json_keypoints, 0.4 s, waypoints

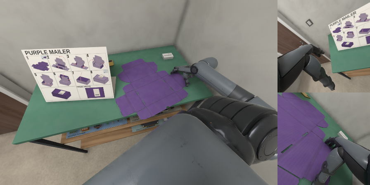R 354 -573 7, -1 0 -100, 100 -9 -1, 96, tips 17 -25 116, 31 120 115, 6 121 115, -19 119 113. L 450 336 319, 0 0 -100, -100 0 0, 96, tips 17 13 122, 29 -106 123, 6 -107 125, -18 -107 121. Base. Head -35 55. Camera 108 -40 558, 47 -33 -82, -57 -82 0
{"right": {"points": [355.6, -573.7, 127.1, 296.3, -568.5, 7.8, 411.8, -578.5, 6.3], "thumb": [16.5, -25.4, 115.8], "index": [30.6, 119.6, 115.2], "middle": [5.6, 121.3, 115.1], "ring": [-19.3, 119.4, 113.4]}, "left": {"points": [450.0, 335.7, 438.9, 392.0, 335.5, 318.9, 508.0, 335.6, 319.0], "thumb": [16.9, 12.7, 121.9], "index": [29.1, -106.0, 123.5], "middle": [5.6, -106.9, 124.6], "ring": [-18.0, -107.0, 121.0]}, "base": [0.0, 0.0, 0.000], "head": [-0.609, 0.961]}

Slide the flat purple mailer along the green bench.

{"right": {"points": [356.0, -574.2, 125.5, 296.8, -569.1, 6.2, 412.4, -579.2, 4.8], "thumb": [16.6, -21.5, 117.9], "index": [29.6, 112.8, 118.8], "middle": [5.6, 118.0, 117.4], "ring": [-19.2, 119.4, 113.5]}, "left": {"points": [451.0, 335.0, 438.8, 392.9, 334.9, 318.8, 508.9, 334.9, 318.8]}, "base": [0.0, 0.0, 0.001]}
